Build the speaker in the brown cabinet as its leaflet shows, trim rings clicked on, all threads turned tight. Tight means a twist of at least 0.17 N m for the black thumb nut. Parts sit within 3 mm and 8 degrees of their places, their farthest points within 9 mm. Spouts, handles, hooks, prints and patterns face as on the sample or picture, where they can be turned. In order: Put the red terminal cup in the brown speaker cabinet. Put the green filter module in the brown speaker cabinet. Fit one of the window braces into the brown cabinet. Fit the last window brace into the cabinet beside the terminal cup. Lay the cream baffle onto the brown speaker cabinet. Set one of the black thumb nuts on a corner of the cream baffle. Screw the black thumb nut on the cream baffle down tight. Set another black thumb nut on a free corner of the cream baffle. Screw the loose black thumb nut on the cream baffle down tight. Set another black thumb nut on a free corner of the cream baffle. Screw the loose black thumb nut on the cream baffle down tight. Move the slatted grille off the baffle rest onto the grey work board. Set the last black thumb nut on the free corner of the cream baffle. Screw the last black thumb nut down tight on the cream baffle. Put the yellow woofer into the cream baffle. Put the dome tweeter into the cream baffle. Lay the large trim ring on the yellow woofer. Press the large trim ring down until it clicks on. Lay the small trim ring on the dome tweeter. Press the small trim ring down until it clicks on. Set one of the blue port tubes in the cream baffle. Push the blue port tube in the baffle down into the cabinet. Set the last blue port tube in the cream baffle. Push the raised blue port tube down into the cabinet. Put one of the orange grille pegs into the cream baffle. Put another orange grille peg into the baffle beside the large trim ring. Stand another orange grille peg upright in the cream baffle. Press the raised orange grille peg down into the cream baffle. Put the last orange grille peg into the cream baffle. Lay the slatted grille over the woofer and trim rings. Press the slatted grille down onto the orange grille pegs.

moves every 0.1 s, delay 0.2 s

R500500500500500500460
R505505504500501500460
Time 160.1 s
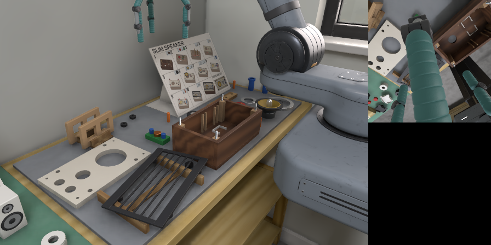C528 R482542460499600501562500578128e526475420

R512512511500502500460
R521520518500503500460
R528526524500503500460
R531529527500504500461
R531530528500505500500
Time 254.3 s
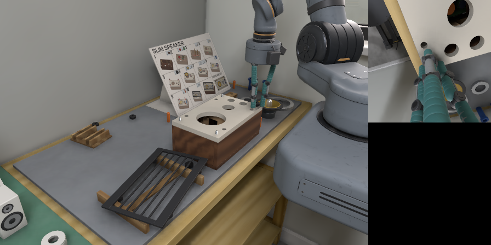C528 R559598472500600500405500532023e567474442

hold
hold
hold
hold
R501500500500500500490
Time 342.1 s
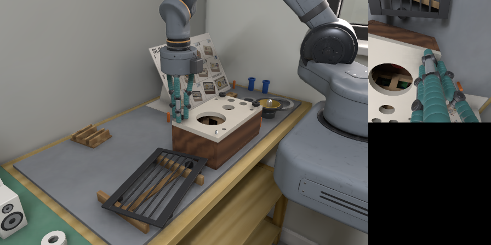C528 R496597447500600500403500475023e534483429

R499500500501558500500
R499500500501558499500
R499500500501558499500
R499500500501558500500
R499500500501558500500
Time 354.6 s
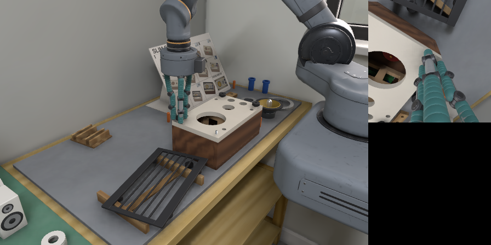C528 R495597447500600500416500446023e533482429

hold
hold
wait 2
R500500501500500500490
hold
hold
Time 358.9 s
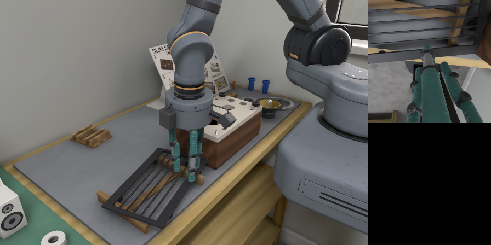C528 R501607392499600505481494598041e527481395

hold
hold
R499510500499500500500
R498518500498501500500
R499518500
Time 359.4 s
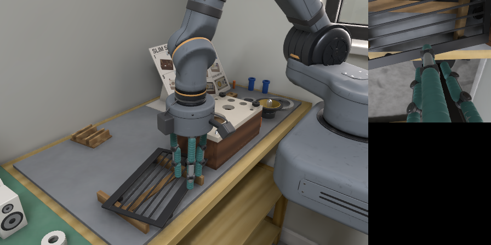C528 R501608389498600505491495599041e527482394

R500512500
R501506500
R500502499500500501496
hold
R500500500
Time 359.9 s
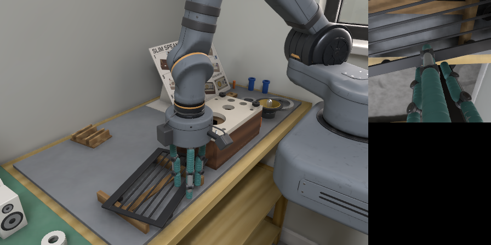C528 R500615389498600503492497600041e522487393

hold
hold
R499502501499500498500
R498504501498500496500
R498505501498500495500
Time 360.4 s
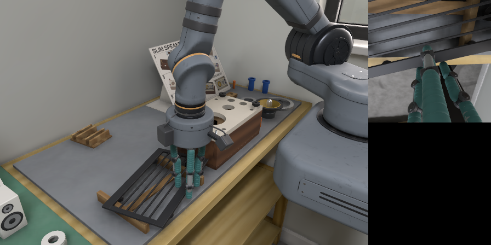C528 R500615389498600503492497600037e522487393

R498504501498500496487
hold
hold
hold
hold
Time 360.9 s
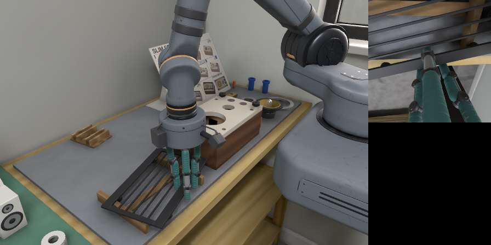C528 R499617389504600500492501600033e517489394

hold
hold
hold
R500498500
R500487500
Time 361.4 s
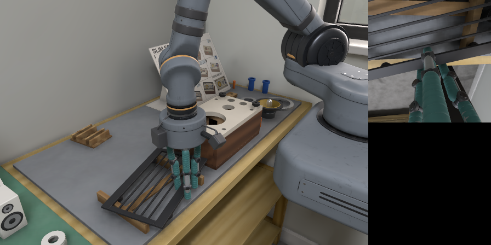C528 R500617389504600500492501600032e517489394

R500473500
R500459500
R499451502
R493453513500502500500
R485462525500503500500
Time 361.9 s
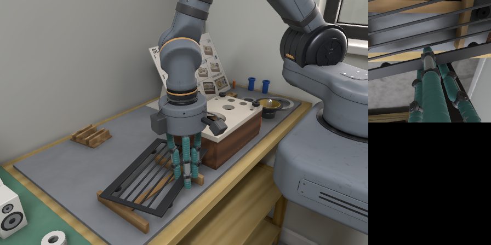C528 R500606389504600500492501600032e524481396

R479477537500505500500
R475491545501506500500
R473498549501507501500
R473499549501507502500
R473499549501507502500
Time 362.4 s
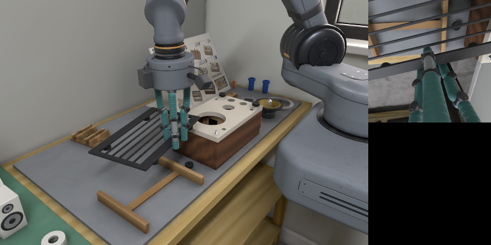C528 R492590404504600499499501600032e531475406

R473500549501506502500
R473505547501506502500
R476513544502506502500
R483529532502504502500
R490543518501502502500
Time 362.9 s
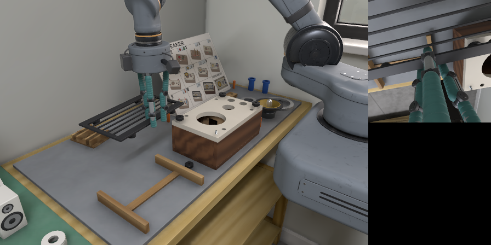C528 R478590430502600498511501599032e522482419

R496551507
R499551501501501501500
R500541499
R500529499
R500515499
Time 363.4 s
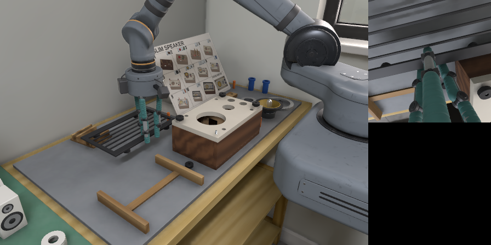C528 R473612439501600500515500599032e511496426

hold
hold
hold
R501505500499500500500
R502509501
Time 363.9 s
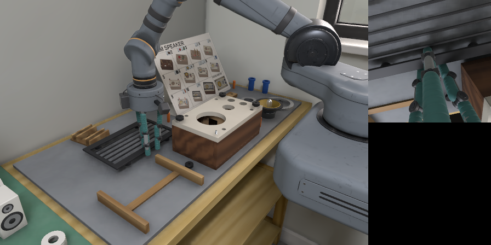C528 R472619439500600500516500599032e508501427

R501509501499500501500
R500506500
R500503499
hold
hold
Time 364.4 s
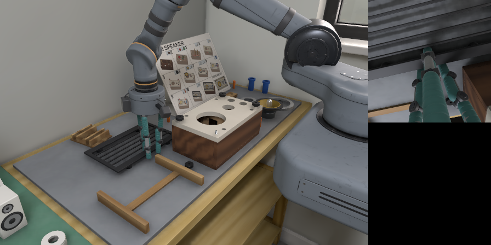C528 R473623439500600498516502599032e507503428

hold
R501501500499500499510
R501501500499500499505
hold
hold
hold
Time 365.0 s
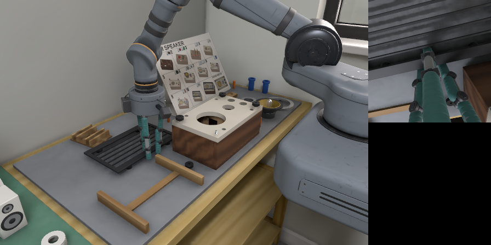C528 R473623439499600499515501599032e507503428

hold
R499500500500500500500
hold
R500494500e506497499
R500485500
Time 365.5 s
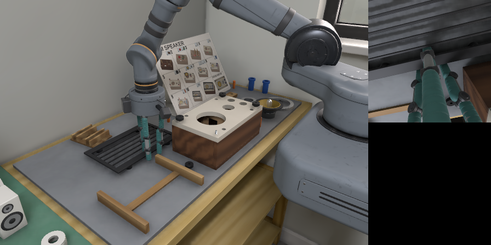C528 R473623439500600498516502599037e507503428

R504476499500502500500
R510471495500505500500
R519472489500510500496
R530476484500515499500
R537479481500519499500
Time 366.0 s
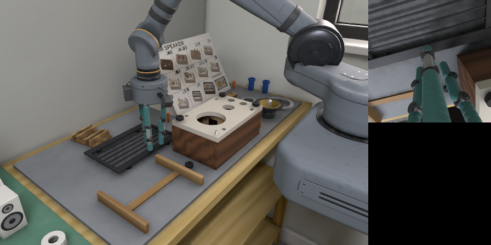C528 R476613438499600499521501598037e512497427

R538480479501520499500
R539485479501520499500
R539494479500520499500
R531509483499516499500
R517528491499509499500
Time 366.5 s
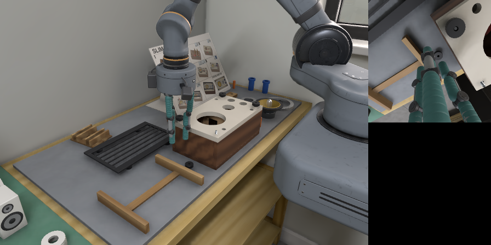C528 R495603427499600500553500585033e528482420

R507535497
R502529499
R500517500
R500507500500500500500
R500501500
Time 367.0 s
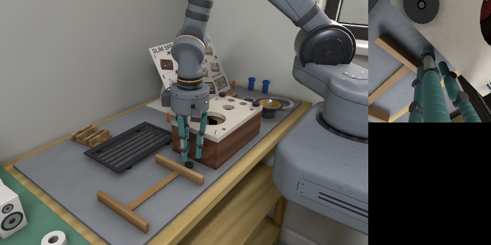C528 R502616424500600499563500578033e524487419

hold
hold
R500508500
R500516501
R500517502
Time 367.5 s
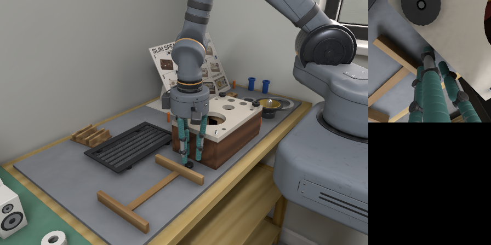C528 R502617424500600500563500578033e523488420

R499513501500500500486
R500508500
hold
R500500500
hold
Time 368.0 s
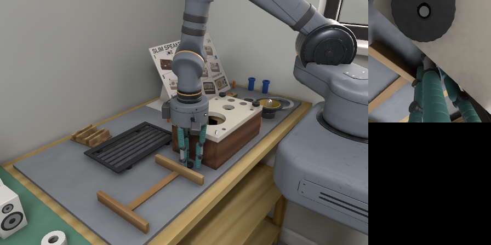C528 R502624424500600499563500578033e519494421

hold
hold
hold
hold
R500500500500500500495
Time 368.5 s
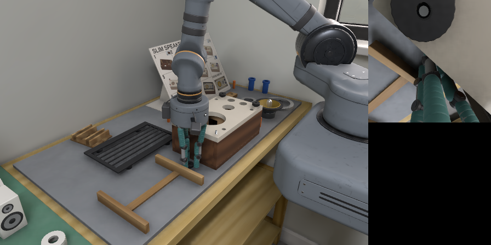C528 R502624424500600500563500578023e519494421

R500498500
R500488500
R500475500
R500462500500499500500
R501454500500496500500
R504454500500485499500
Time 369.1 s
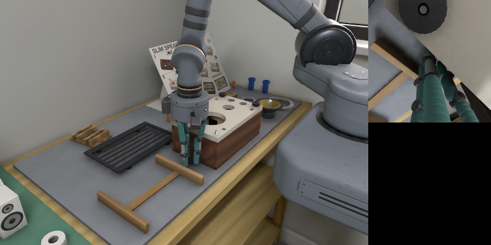C528 R502618424500600500563501578023e522489420

R507460500500473499500
R509471500500465499500
R510482500500462499500
R510488500500461499500
R510489500500461499500
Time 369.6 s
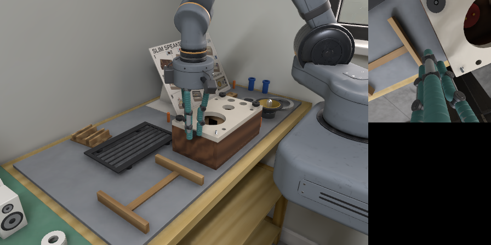C528 R505597424499600500532500595023e538475417

R510490500499461499500
R510490500499461500500
R510490500500461500500
R510489500500461500500
R510489500500461499500
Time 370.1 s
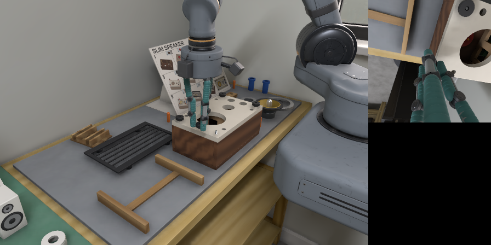C528 R510591424500600500461500592023e547472416

R510490500500461499500
R510490500499461499500
R509491500499461500500
R509500500500464500500
R508510500500468499500
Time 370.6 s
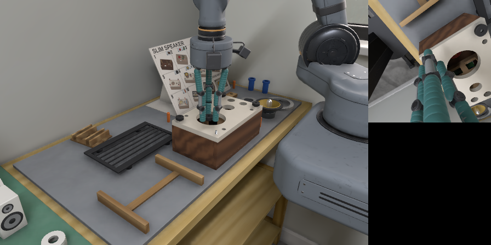C528 R515585424500600500410500543023e555469414

R504517500500480499500
R502519500500492500500
R501513500
hold
R500500500500500500500
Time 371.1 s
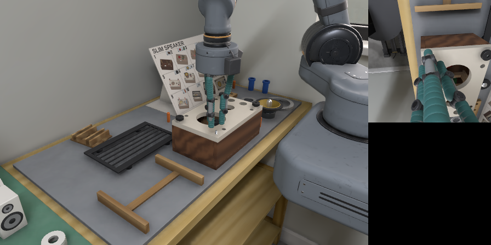C528 R519590424501600501400501498023e554470415

hold
hold
R501501501
R502503502
R503504503
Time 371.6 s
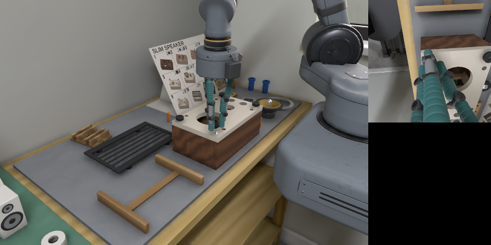C528 R519591424501600501400501498023e553471415

R502504504
R503504504
R503504503
R502503502
hold
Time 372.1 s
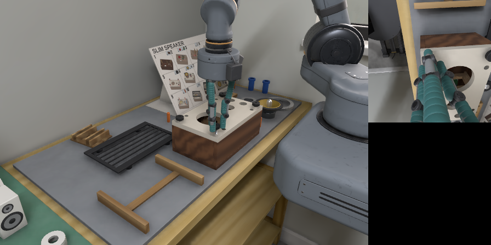C528 R520593426501600500400501498023e552471417

R500502500e503503501
R500504500
R501505500
R500506500
R499506500
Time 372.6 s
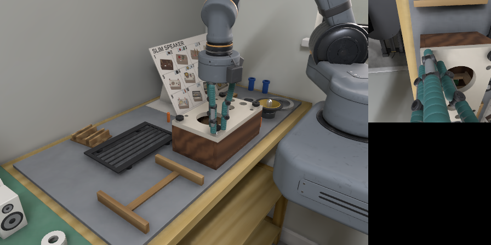C528 R520595426501600501400501498023e552473417

R500503500500500500500
R500500500
hold
hold
hold
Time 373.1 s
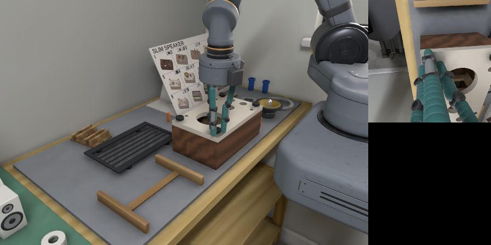C528 R520596426500600500400500498023e551473418

hold
hold
R500500500500523500500
R499500500500546500500
R499500500500555500500
R499500500501556500500
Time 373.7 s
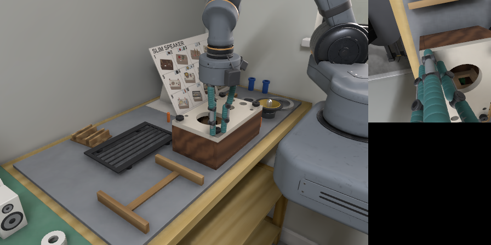C528 R520596426500600500402500521023e551473418

R499500500501556500500
R499500500501556500500
R499500500501556500500
R499500500501553500500
R499500500501540500500
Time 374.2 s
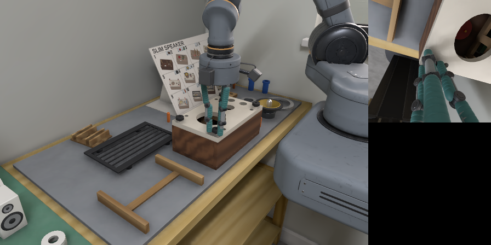C528 R521596426500600500468500595023e551473418

R499500500501527500500
R499500500501520500500
R499500500501518500500
R499500500501518500500
R499500500500521500500
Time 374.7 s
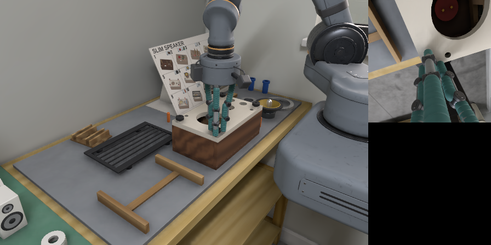C528 R521596426500600500529500596023e550473418

R499500501500533500500e502502501
R499500501501547500500e504505500
R499500501501554500500
R499500501501556500500
R499500501501556500500
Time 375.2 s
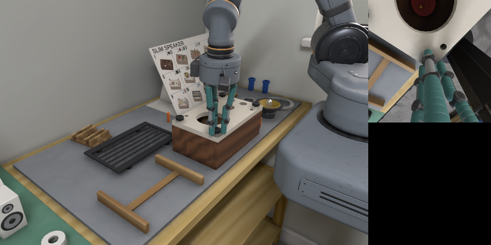C528 R521596426500600500579500561023e551473418

R499500501501556500500
R499500501501556500500
R499500501501556499500e503501499
R499500501501556499500
R500500501501556500500
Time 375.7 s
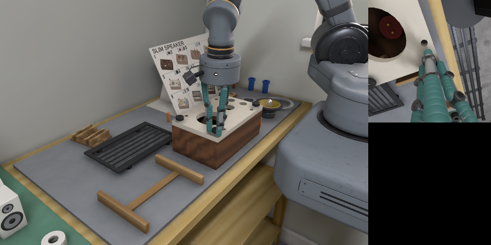C528 R520596426500600500593500462023e551473418

R500500501501556500500
R500500501501553499500
R500500500501539499500
R501500500501524499500
R501500500501516499500
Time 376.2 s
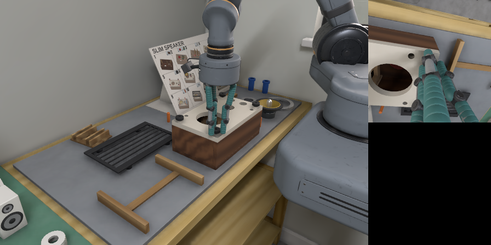C528 R520597426499600500518500402023e552474418

R501500500501514499500
R501500500501514499500
R501500500501514499500
R501500501501514499500e506505499
R501500501500513499510
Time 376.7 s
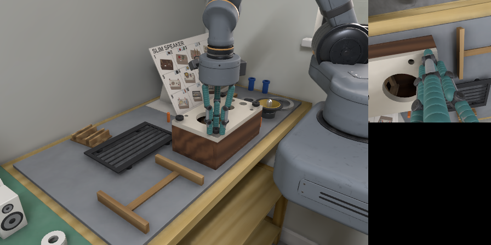C528 R520597426499600500488500401023e552474418

R501500502500511500508
R500501500500501500500
R499501499501475500500
R499500498500452500500
R499499500500443500500
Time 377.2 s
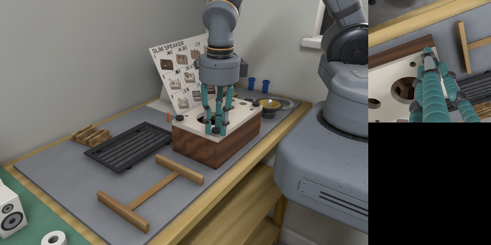C528 R520597426500600500478500403031e554475418

R500500501500442500500
R500500500499442500500
R500500500499442499500
R500500500500442500500
R500500500500442500500
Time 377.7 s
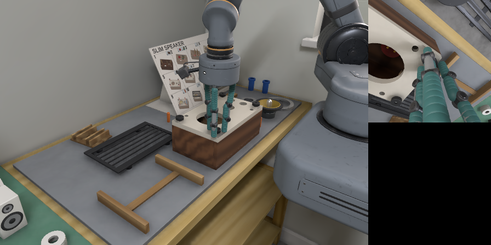C528 R520597426500600500573500432031e553475418

R500500500499443500500
R500500500499442500500
R500500500499442500500
R500500500500442500500
R500500500500442500500
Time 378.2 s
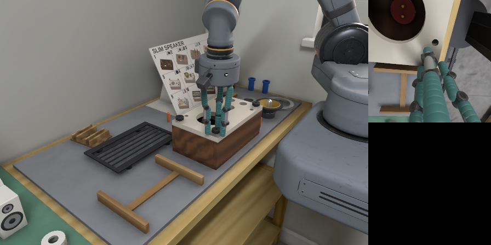C528 R520597426500600500595500532031e552474418

R500500500500442500500
R500500500499442499500
R500500500499442499500
R500500500500442500500
R500500500500442500500
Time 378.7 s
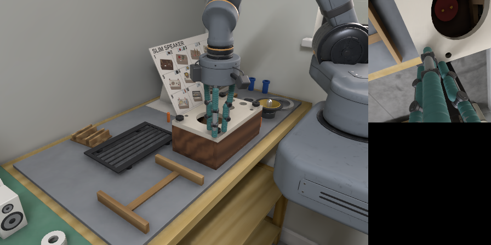C528 R520597426500600500516500599031e551474418

R501500500500442500500e513509499
R500500500499442500500
R502499500499442500500
R499500500499442500500
R498501500500442499500e501501500
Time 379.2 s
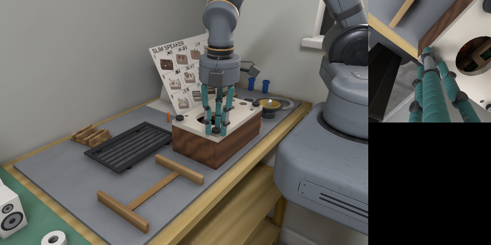C528 R521596426500600500421500561031e554476417

R500500500500442500500
R502499500500442500500
R500500500500442500500
R498500500499442500500
R500500500499448500488
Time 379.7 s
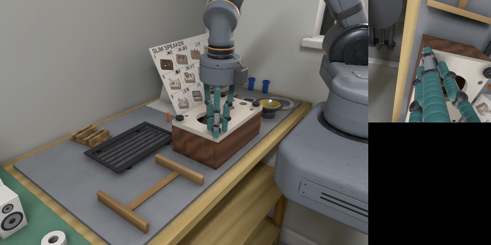C528 R521596426500600501409500459031e554475417

R501500500500467500500
R501500500501485500500
R499500500500495500500
R499500500
hold
